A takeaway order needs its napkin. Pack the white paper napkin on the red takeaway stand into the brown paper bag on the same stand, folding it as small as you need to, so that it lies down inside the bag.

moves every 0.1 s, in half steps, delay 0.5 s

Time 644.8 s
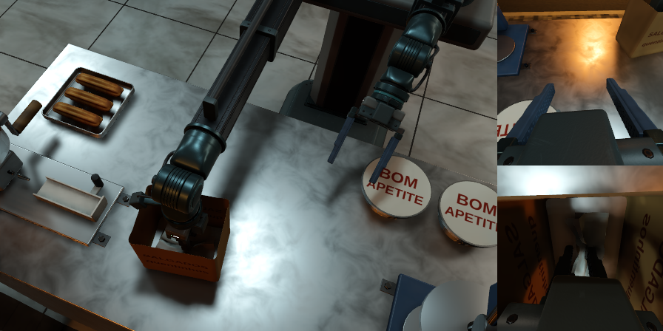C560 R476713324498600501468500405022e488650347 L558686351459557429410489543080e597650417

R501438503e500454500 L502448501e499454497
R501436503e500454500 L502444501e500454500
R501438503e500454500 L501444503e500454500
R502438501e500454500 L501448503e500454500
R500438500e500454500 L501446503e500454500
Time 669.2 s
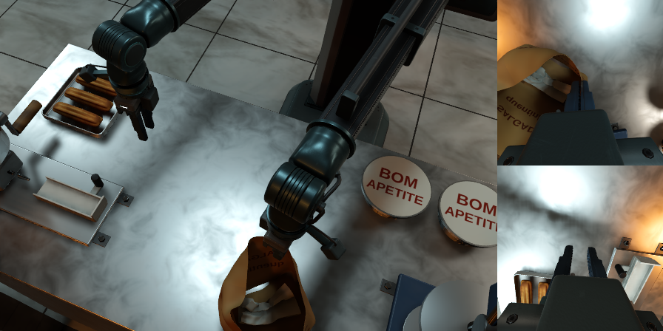C560 R452690377500600500468500405022e469627397 L519690311500600499555500584001e535627332

L460494540500518500500
L461494539499518502500
L461494539499518502500
L464494538500518500500
L466494535500518500500
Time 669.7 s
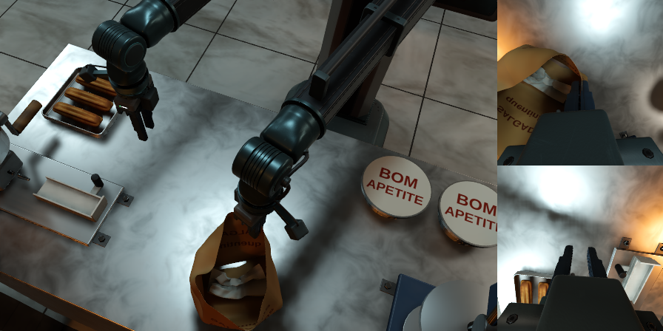C560 R452690377500600500468500405022e469627397 L509690322500600500569500573001e526627341

L468496532500516500500
L473494528500512500500
L479494524500510500500
L484494520500510500500
L487494515500508500500
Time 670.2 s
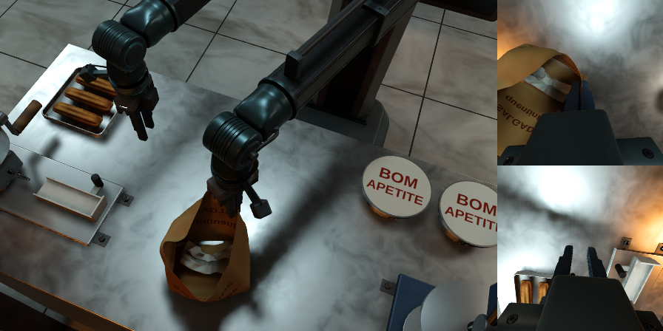C560 R452690377500600500468500405022e469627397 L498690332500600500580500560001e517627350

L489494512500506500500
hold
hold
hold
hold
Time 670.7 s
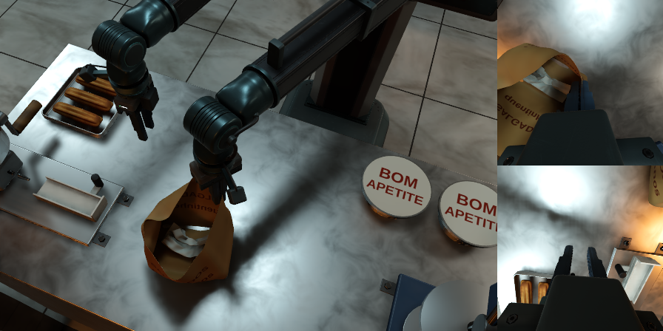C560 R452690377500600500468500405022e469627397 L492690338500600499586500551001e510627356

hold
hold
hold
hold
hold
hold
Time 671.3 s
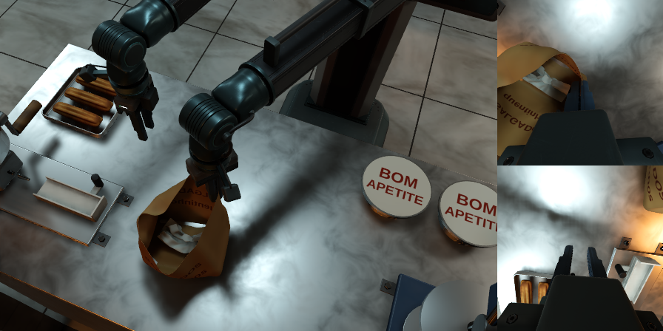C560 R452690377500600500468500405022e469627397 L490690339500600499587500550001e509627357

hold
hold
hold
L502494501500500500531
hold
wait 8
